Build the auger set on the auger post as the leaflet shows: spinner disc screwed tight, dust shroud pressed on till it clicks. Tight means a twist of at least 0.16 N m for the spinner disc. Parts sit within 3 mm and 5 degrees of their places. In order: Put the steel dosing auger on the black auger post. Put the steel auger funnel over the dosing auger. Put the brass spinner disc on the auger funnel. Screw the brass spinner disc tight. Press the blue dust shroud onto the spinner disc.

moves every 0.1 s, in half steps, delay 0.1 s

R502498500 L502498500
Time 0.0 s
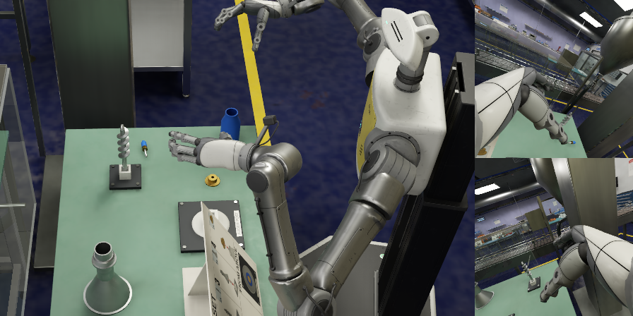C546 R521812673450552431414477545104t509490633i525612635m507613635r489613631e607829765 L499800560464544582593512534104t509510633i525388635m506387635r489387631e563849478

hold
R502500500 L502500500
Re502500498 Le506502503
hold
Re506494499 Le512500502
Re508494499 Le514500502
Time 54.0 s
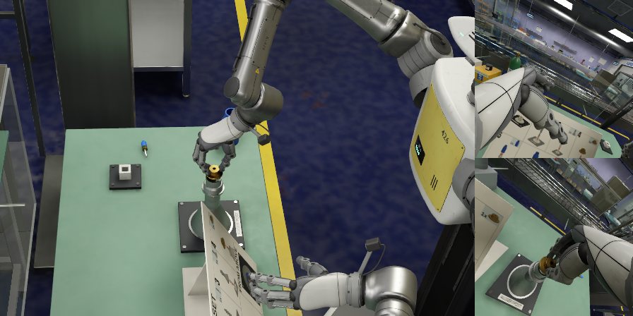C546 R509839573500600500401500489017t515531634i526564635m507564635r489547560e552728635 L541800468443544569580512558104t509510633i525388635m506387635r489387631e648840420

R504500501t496519494i497488495
R504500501t496519494
Rt496519494
Rt496519494
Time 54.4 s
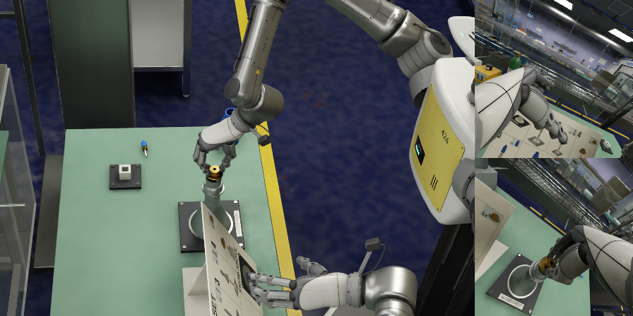C546 R509840572500600500401500489017t515531634i525565635m507564635r489547560e552728635 L541800468443544569580512558104t509510633i525388635m506387635r489387631e648840420

Rt496519494
Rt495519494
R504498501500508500500t495519494
R504498501498544498500t495519494
R504498501498582500500t495519494
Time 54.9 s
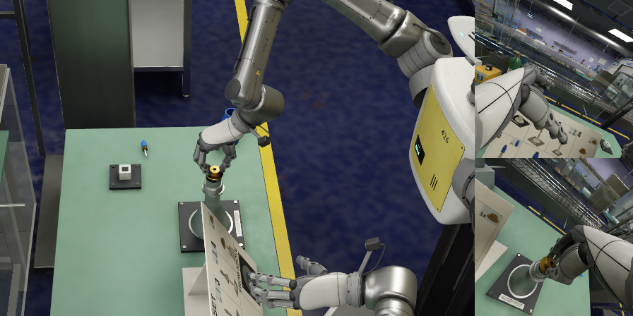C546 R509840573500600500400500502017t515531634i525565635m507564635r489547560e551729633 L541800468443544569580512558104t509510633i525388635m506387635r489387631e648840420

R502498500500600500500t495519494e476516416
R502498498502604500500t495519494
R502498498502604500500t495519494
R504500501500602500500t495519494
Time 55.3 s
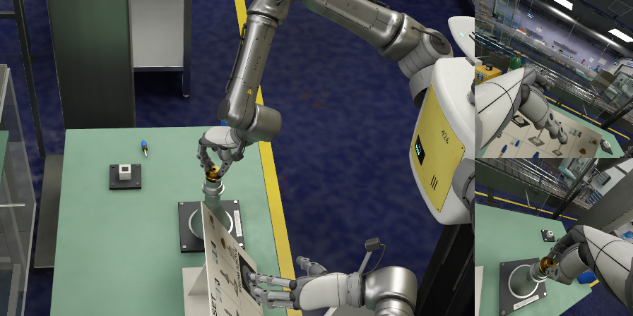C546 R509840572500600500423500563017t515531634i525565635m507564635r489547560e547731620 L541800468443544569580512558104t509510633i525388635m506387635r489387631e648840420

R504500503500604498500t495519494e481542447
R502500502500604498500t495519494
R502498500500604500500t495519494
R502498502500602500500t495519494
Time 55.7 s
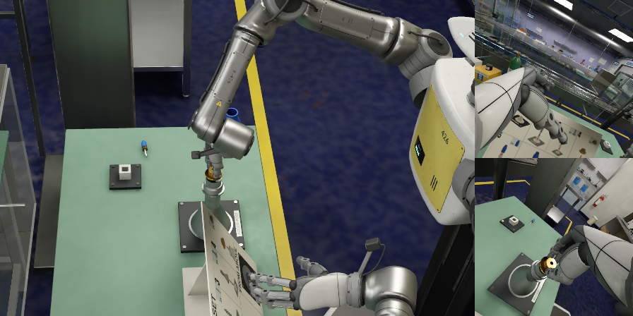C546 R509840572500600500499500600017t515531634i525565635m507564635r489547560e542742609 L541800468443544569580512559104t509510633i525388635m506387635r489387631e648841420

R502500502500604500500t495519494
R500500502500604500500t495519494
R499500504500604500500t495519494e488548514
R499500504498602500500t495519494
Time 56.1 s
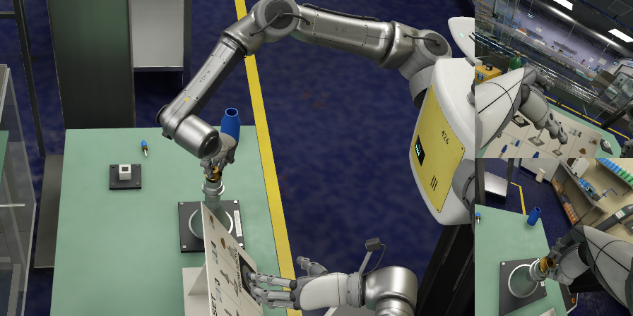C546 R509840572500600501569500572017t515531634i525565635m507564635r489547560e539752610 L541800468443544569580512558104t509510633i525388635m506387635r489387631e648840420

R501500504498604500500t495519494
R501500506498604500500t495518494
R501498504498604500500t495519494e503520565
R501498504498604500500t494519494i499489496
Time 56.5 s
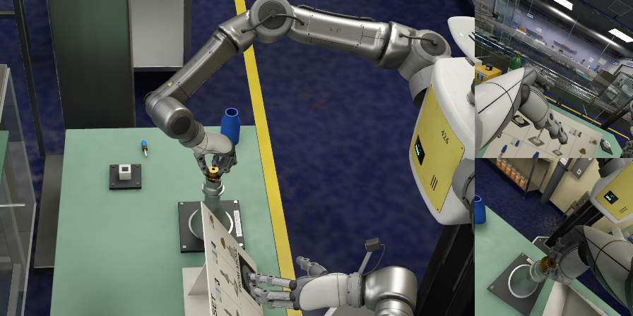C546 R509840572500600501599500513018t515530634i525565635m507564635r489547560e538757619 L541800468443544569580512558104t509510633i525388635m506387635r489387631e648840420

R501498504498604500500t494519494
R501498506498606502500t494519494i498489496
R501498506498606500500t494519494e528488591
R501498506498604500500t494519494m499493497
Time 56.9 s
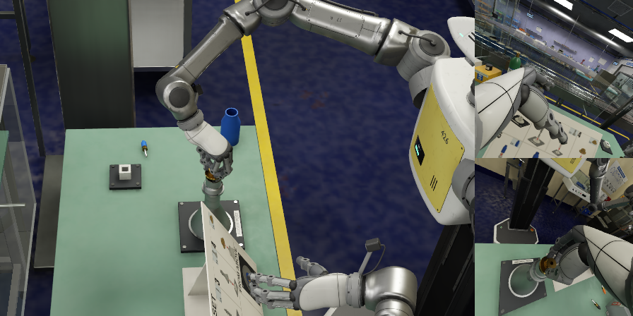C546 R509840572500600501579501439018t515530634i526564635m507564635r489547560e542757636 L541800468443544569580512558104t509510633i525388635m506387635r489387631e648841420

R503498507498604502500t494519494
R503498507498604502500t494519494
R503498505498604502500t494519494
R503498505498606502500t494519494
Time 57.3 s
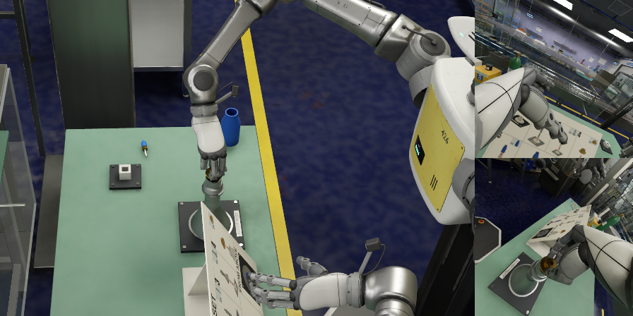C546 R509840572500600501505501400017t515530634i526564635m507564635r489547560e552749655 L541800468443544569580512558104t509510633i525388635m506387635r489387631e648841420

R504498503498604502500t494519494
R506498503498596500500t494519494
R506498503498562500500t494519494
R504498503t494519494
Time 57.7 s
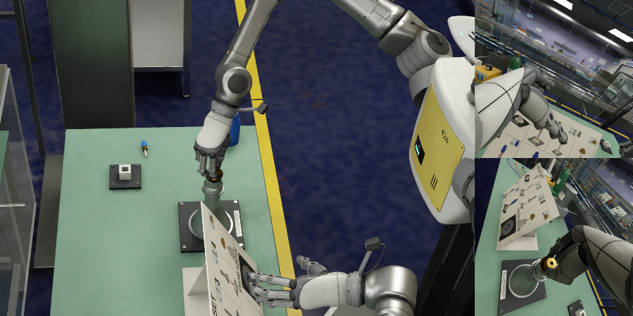C546 R509840572501600500443500418017t515530634i526564635m507564635r489547560e555733650 L541800468443544569580512558104t509510633i525388635m506387635r489387631e648841420

R503498505t494519494
Rt494519494
Rt494519494
Rt495514496i498491497m500495498
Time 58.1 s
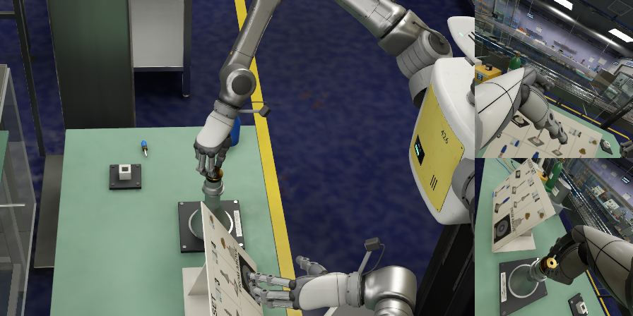C546 R509840572500600500442500418017t515531634i526565635m507564635r489547560e556732650 L541800468443544569580512558104t509510633i525388635m506387635r489387631e648841420

Rt498505499i499497499m500498499
Rt500499500i500501500m500501500
hold
R504498503502492500500t500499500m500501500
R504500501502454500500t500499500i500501500
R504500501500416500500t500497500i500502500m500502500e487592551
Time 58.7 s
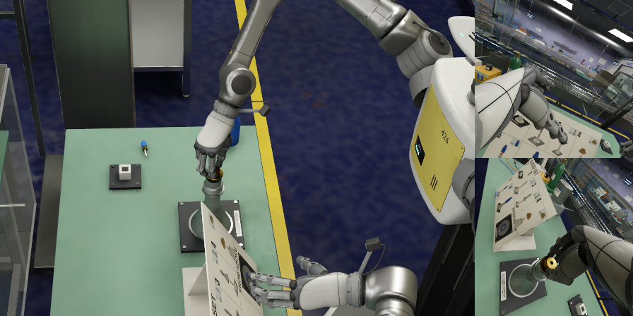C546 R509840572500600501455501411022t515528634i526567635m507566635r489547560e555736653 L541800468443544569580512558104t509510633i525388635m506387635r489387631e648841420

R499500508498398500500t499494500i500508500m500508500r500498503
R499498506498392500500t499496500m500511499r500497507
R502498502498392498500t500499500m500507500r500497507
R502498498500392498500r500498507
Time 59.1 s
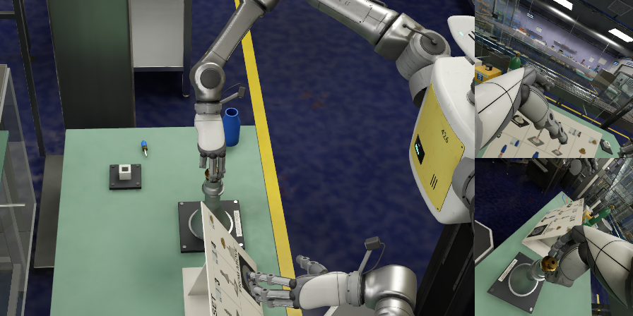C546 R509840573499600500531500405035t514524634i526574635m507576635r489544566e549753653 L541800468443544569580512558104t509510633i525388635m506387635r489387631e648840420

R502500498500392498500t500502500e456532411
R502498500502394498500r500500503
R502498500502392500500
R502498500502392500500r500500501
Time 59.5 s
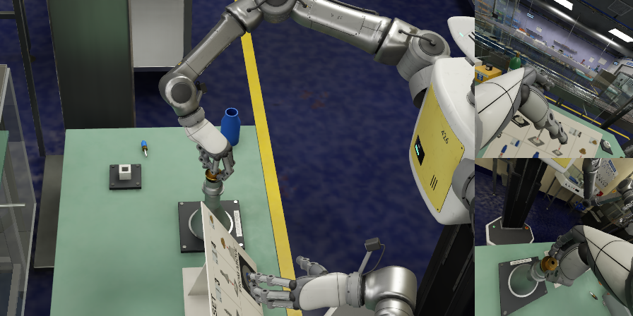C546 R509840572499600499590500457033t515526634i526575635m507576635r489543570e541758635 L541800468443544569580512558104t509510633i525388635m506387635r489387631e648840420

R504498501504392499500r500500501
R504498501504392501500e487492403
R502498500502392500500
R502498500504392501500
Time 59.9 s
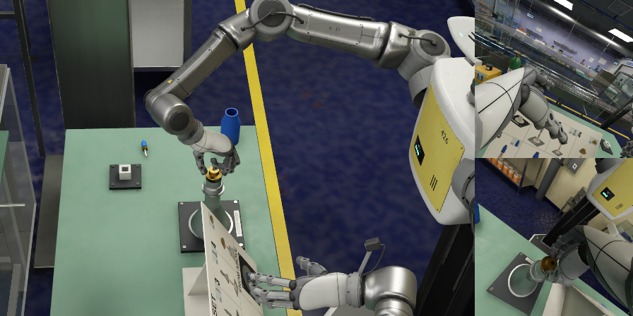C546 R509840572500600499597501526033t515526634i526575635m507576635r489543571e539758621 L541800468443544569580512558104t509510633i525388635m506387635r489387631e648840420

R502498502504394501500
R501498504502392500500
R504498503502392502500e512452473
R504496503502392502500
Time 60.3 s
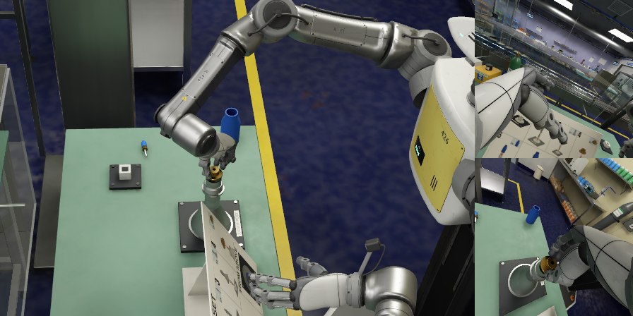C546 R509841572500600499539501592033t515526634i526575635m507576635r489543571e540749610 L541800468443544569580512558104t509510633i525388635m506387635r489387631e648840420

R502496502502392500500
R502496502502392500500
R502498502502392502500e517452521
R502498502500392502500
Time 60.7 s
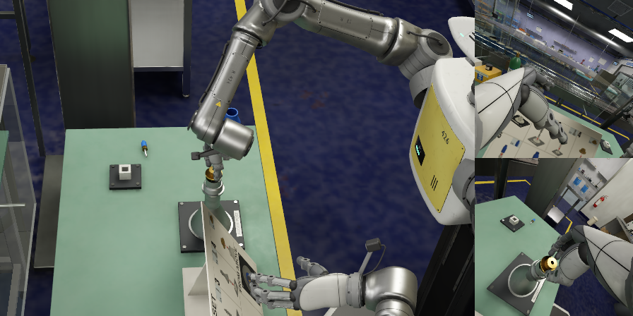C546 R509840572500600500469500595033t515526634i526575635m507576635r489543571e542741611 L541800468443544569580512558104t509510633i525388635m506387635r489387631e648841420

R502496502500392500500
R504496503500392500500e520468561
R504498503500394502500
R504498503498392502500
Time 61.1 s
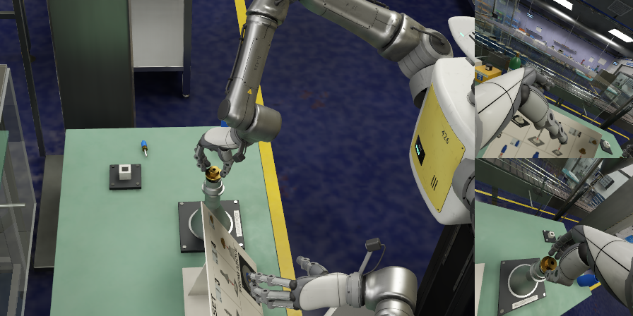C546 R509840572501600501410500543033t515526634i526575635m507576635r489543571e547732622 L541800468443544569580512558104t509510633i525388635m506387635r489387631e648840420

R503498505498392500500e526490587
R503498505498396500500
R503498505498418500500
R501498504498442500500
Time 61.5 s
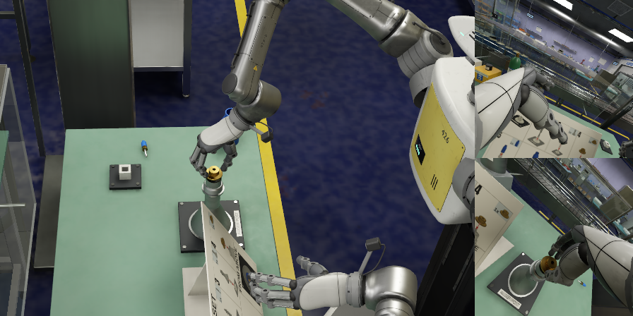C546 R509840572500600501407501463033t515526634i526575635m507576635r489543571e553729640 L541800468443544569580512558104t509510633i525388635m506387635r489387631e648840420

R504498501498454500500e510482497
R506500501498456498500
R504498501498460498500e505464450
R498496502498478502500e501478464
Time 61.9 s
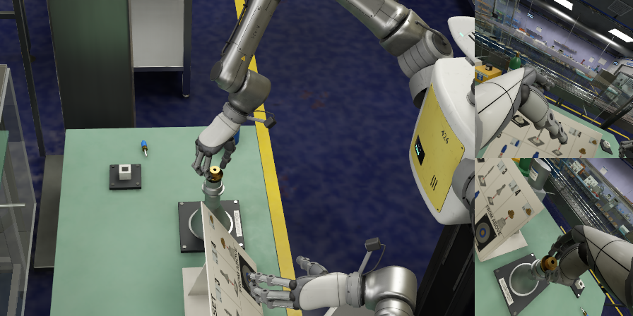C546 R510840572501600501425502434033t515526634i526575635m507575635r489543571e555723636 L541800468443544569580512558104t509510633i525388635m506387635r489387631e648841420

hold
hold
hold
hold
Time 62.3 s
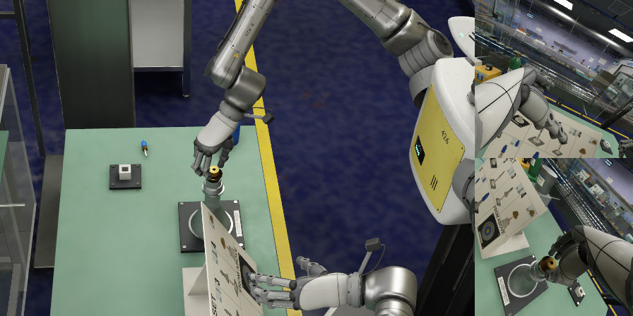C546 R509840572500600501426500432033t515526634i526575635m507575635r489543571e555722634 L541800468443544569580512558104t509510633i525388635m506387635r489387631e648841420

hold
R506502501
hold
hold
Rm500499500
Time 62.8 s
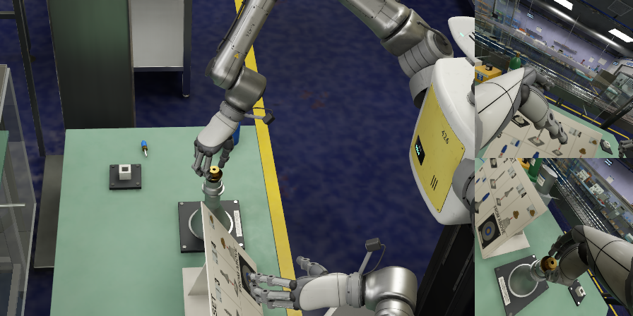C546 R509840572500600500426500432033t515526634i526575635m507575635r489543571e555722635 L541800468443544569580512558104t509510633i525388635m506387635r489387631e648841420

Rt501503500i500496500m500496500e496512512
Rt501504500i500495500m500495500
R506500503500502500500m500495500e495516518
Rt501503500i500495500m500495500e495518518
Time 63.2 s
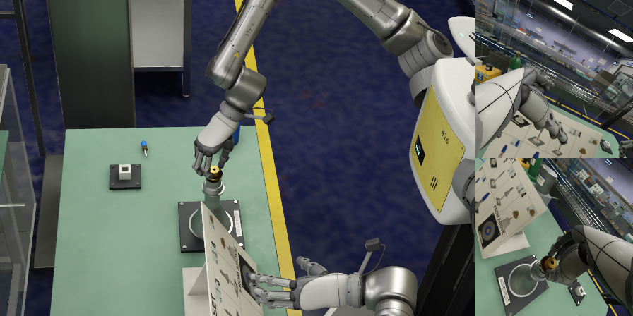C546 R509840572500600501426500432028t515528634i526572635m507572635r489543571e555723637 L541800468443544569580512558104t509510633i525388635m506387635r489387631e648841420

Rt500503500i500495500m500495500
Rt500503500i500495500m500495500e496514512
R504500501498502500500t500499500i500495500m500495500
Rt500506499i499497499m500497499r500500499e496518516
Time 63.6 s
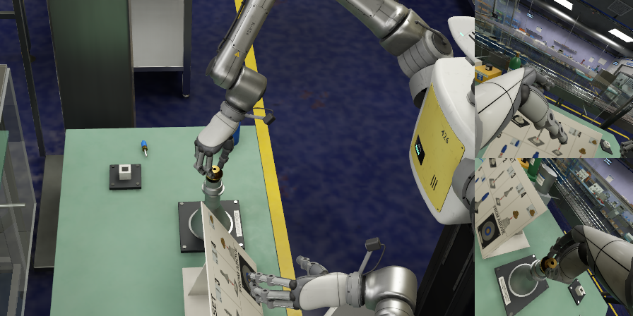C546 R509840572500600500426500433020t515531634i526566636m507567636r489543571e555727642 L541800468443544569580512558104t509510633i525388635m506387635r489387631e648840420

R504500503500506500500t501514496i498494498m500495497r500500497
R506502503500524500500t502521494i498492497m500492496
R504500503500544500500t502519494m500492496r500500497
R502500502500554500500t501519495i498489497m500490496r500500497
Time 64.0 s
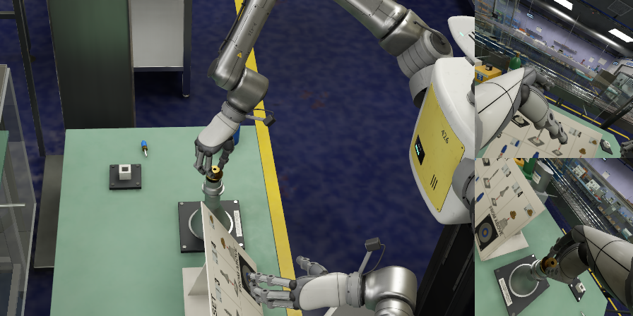C546 R509840572501600500420500440017t516533634i526566636m507566635r489543569e555729644 L541800468443544569580512558104t509510633i525388635m506387635r489387631e648840420

R502500500502568500500t501518495r500500497
R502500500502588500500t501518495r500500497
R502500500502602502500t501519494i498490496m499490496r500501497e469510421
R502500500502606502500t501519494r500501497
